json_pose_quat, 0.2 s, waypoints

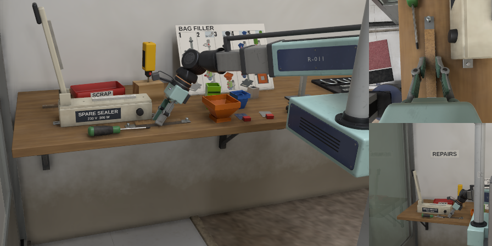R 533 464 780, 0 54 -84, 100 0 0, 23. Base. Camera -733 817 1296, 88 -31 -37, -32 -95 3
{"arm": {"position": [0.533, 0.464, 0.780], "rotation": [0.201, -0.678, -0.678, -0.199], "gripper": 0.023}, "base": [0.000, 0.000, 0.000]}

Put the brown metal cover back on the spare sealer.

{"arm": {"position": [0.533, 0.464, 0.801], "gripper": 0.016}}
